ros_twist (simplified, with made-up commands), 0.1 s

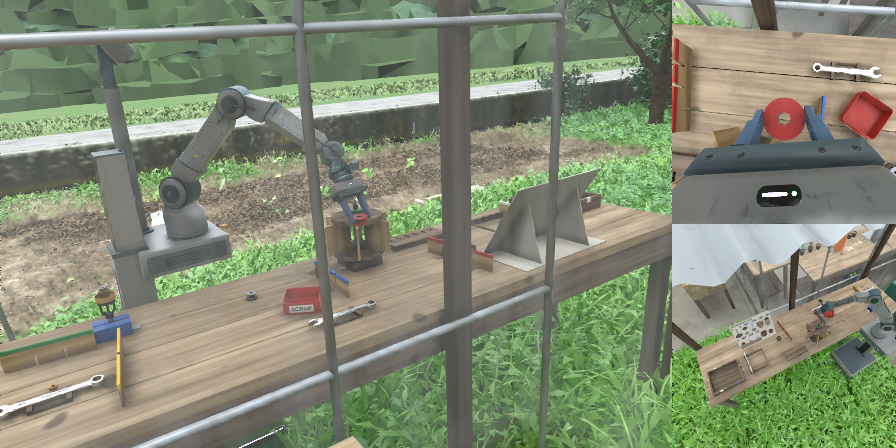R 488 -486 1025, 7 -49 -87, -99 -15 0, 57. Base. Camera -303 -1749 1464, 47 84 -29, 86 -51 -9

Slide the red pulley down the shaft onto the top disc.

twist: {linear: {x: 0.059, y: 0.267, z: 0.074}, angular: {x: -0.02, y: -0.03, z: -0.27}}
gripper: {position: 0.047}
cmd_vel: {linear: {x: 0.000, y: 0.000}, angular: {z: 0.00}}
